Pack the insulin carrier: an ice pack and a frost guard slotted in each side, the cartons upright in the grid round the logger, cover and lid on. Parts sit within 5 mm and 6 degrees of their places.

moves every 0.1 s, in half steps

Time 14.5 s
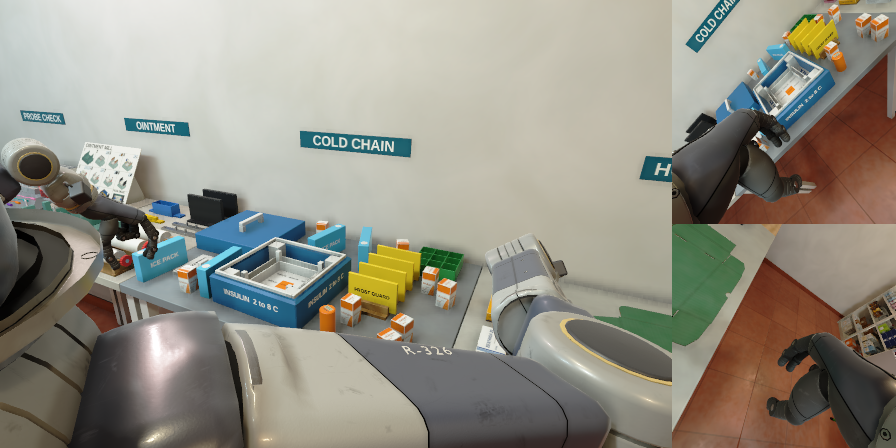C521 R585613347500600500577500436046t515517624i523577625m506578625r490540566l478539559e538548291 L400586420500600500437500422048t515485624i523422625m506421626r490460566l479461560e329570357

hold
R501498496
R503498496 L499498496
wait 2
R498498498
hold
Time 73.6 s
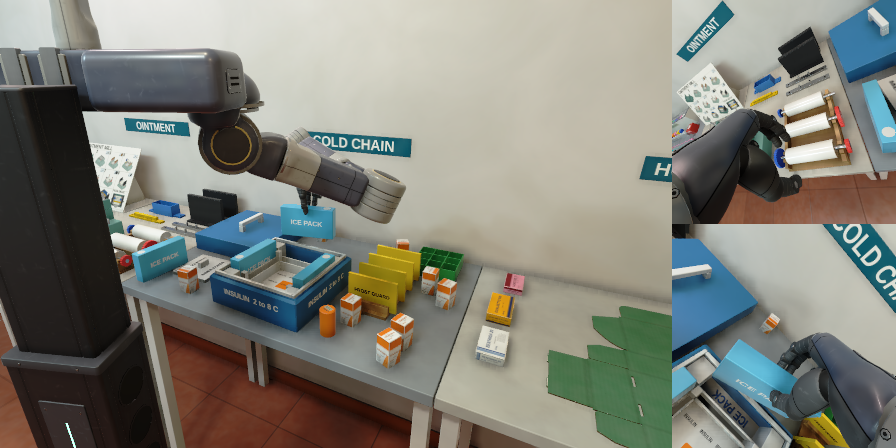C521 R479596521500600500528500596027t515527624i523569625m506569625r490543556l478542551e521560435 L315586514501600500488500401048t515485624i523422625m506422625r490460566l479461560e328599453

R485496467500534502500e489510516
R485498469500532500500e489510518
R490502476500524498500e489510516
R492506485498516500500t502530489e494510511
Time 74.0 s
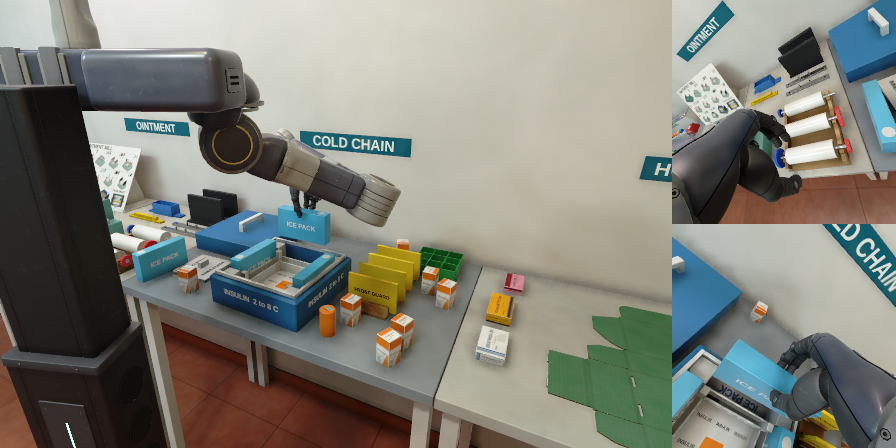C521 R476596516500600500547500588027t515527624i523569625m506569625r490543556l478542551e519562438 L315586514501600500488500401048t515485624i523422625m506422625r490460566l479461560e328599453

R495504491e497504508
R499500496500502500500e499500504
Re500498502
hold
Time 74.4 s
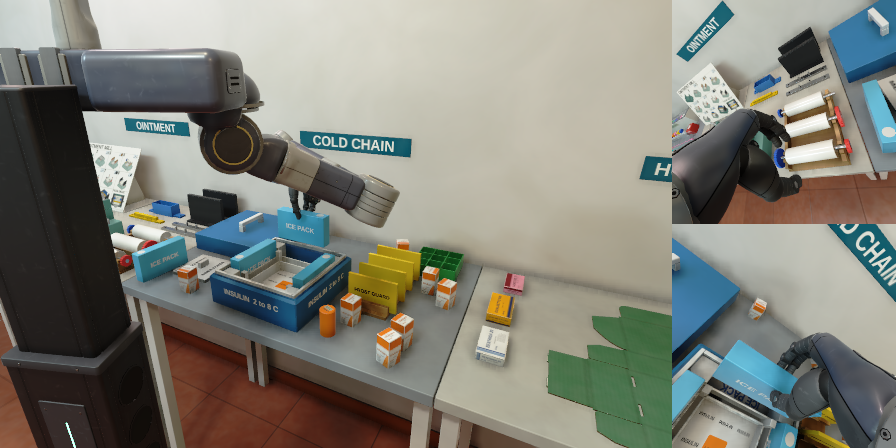C521 R476597515500600500549500587027t515527624i523569625m506569625r490543556l478542551e518563438 L315586514501600500488500401048t515485624i523422625m506422625r490460566l479461560e328599453

hold
R503502494502500502500
R503508492505500507500
R504512490509500510500
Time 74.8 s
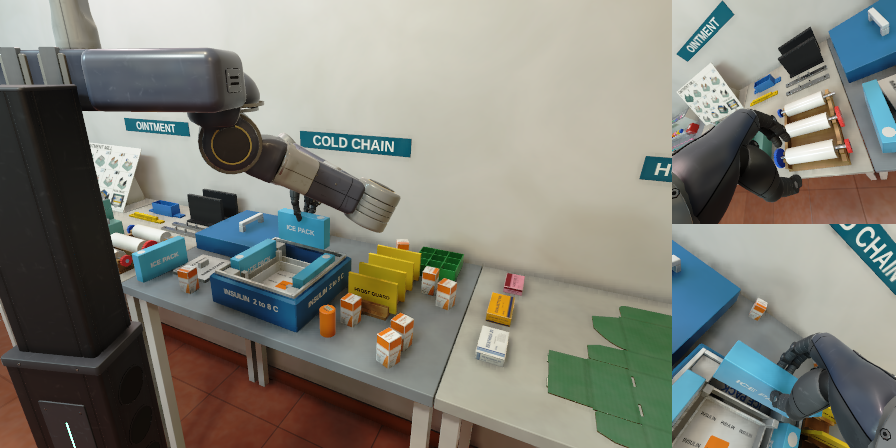C521 R476599515497600502549500587027t515527624i523569625m506569625r490543556l478542551e518564435 L315586514501600500488500401048t515485624i523422625m506422625r490460566l479461560e328599453

R506516491508500511500
R506522491506500511500
R503526494507500509500
R501524496e495512479
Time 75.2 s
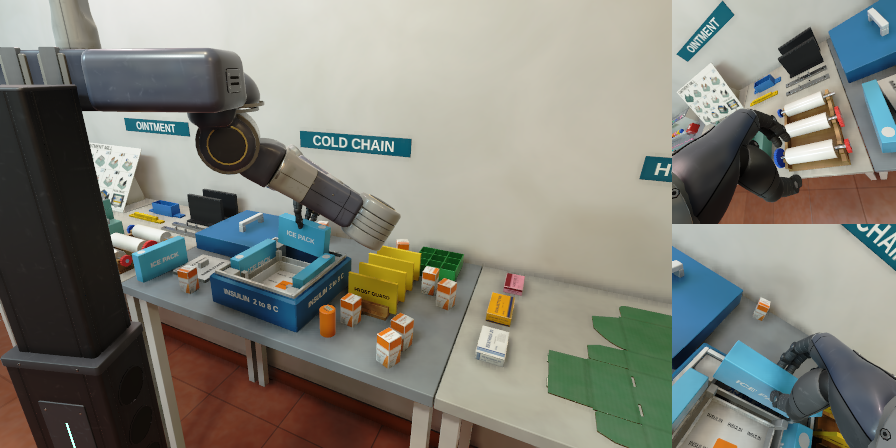C521 R477605514489599507549499587027t515527624i523569625m505569625r490543556l478542551e517570426 L315586514501600500488500401048t515485624i523422625m506422625r490460566l479461560e328599453

R502520498e497504491
R509510495e500500490
R511504492e500500486
R505506495501500496500e499502496
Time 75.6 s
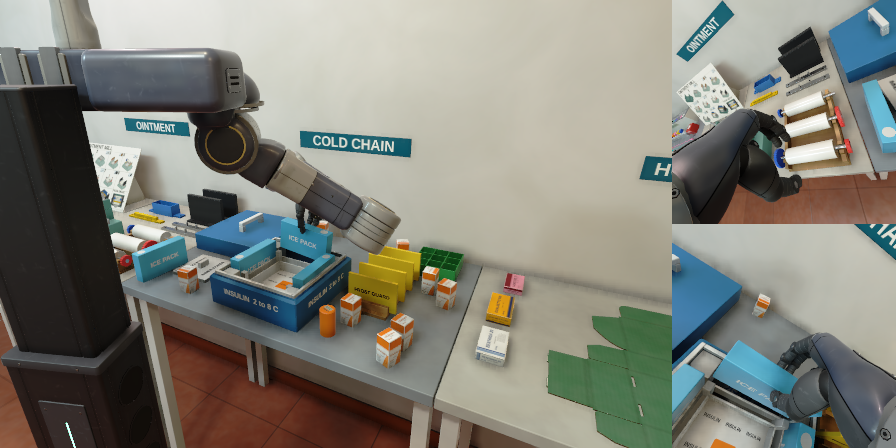C521 R479608513490599507549499587027t515527624i523569625m505569625r490543556l478542551e517570423 L315586514501600500488500401048t515485624i523422625m506422625r490460566l479461560e328599453

R496514497501502492500e496504510
R489518502498502488500
R485520506496500485500
R487520506494500487500
